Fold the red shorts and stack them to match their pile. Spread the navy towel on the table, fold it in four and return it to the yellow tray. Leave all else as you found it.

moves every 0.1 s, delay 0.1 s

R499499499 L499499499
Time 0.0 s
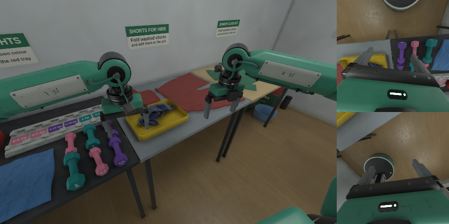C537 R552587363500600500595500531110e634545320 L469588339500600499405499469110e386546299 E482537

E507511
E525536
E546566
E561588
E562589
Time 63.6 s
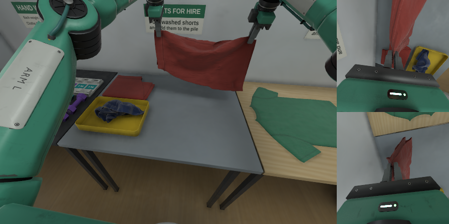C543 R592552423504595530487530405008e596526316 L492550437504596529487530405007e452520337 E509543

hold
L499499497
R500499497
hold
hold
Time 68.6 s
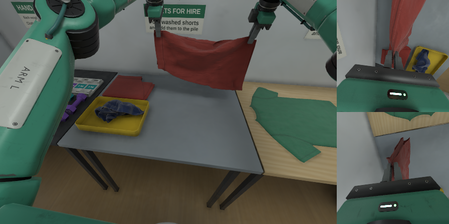C543 R592552423504595530487530405008e596526316 L491550436504596529487530405007e451519337 E509543

R503509496501500500500 L500510497
R504512496502500500500 L500512497502500499500
R504513496 L502514496
R504513495502500500500 L500514496502500500500
R503514495 L501516496502500500500
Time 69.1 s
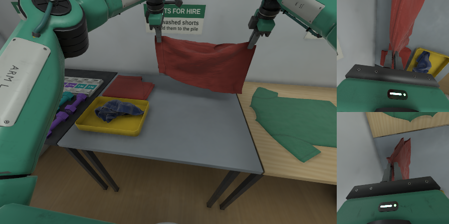C543 R594559422504595531487532406008e603528314 L492556436504595531487532406007e444519337 E509543

R504515495502500499500 L501516496502500499500
R504516496502500499500 L501516495502500499500
R504516495503500500500 L500516493503500500500
R502516492503500500500 L500516490503500500500
R500515488503500499500e517504491 L498516486503500500500e485497497
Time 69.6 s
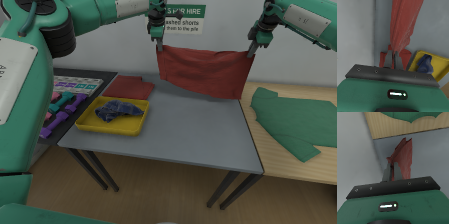C543 R597568420505593535488536407008e613531310 L493566434505593535487536407007e437519337 E509543

R497515484503500499500e519503488 L497516483503500499500e482495496
R496515480503500500500e521504486 L496516480504500499500e480495495
R496516478504500500500 L495516478504500499500e480495495
R496516478504500499500 L496516477503500500500
R496515478503500500500 L497515477503500500500
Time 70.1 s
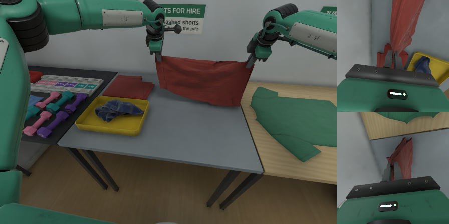C543 R596576413505591540488541409008e625532302 L491574426505591541488541410007e425514334 E509543

R496514477503500500500 L496515476503500500500
R497514475503500499500 L496514475503500499500e482501496
R496513474503500499500 L496514473503500499500e480506498
R496513474503500500500 L495514473503500499500
R496514474503500500500 L496514473503500500500
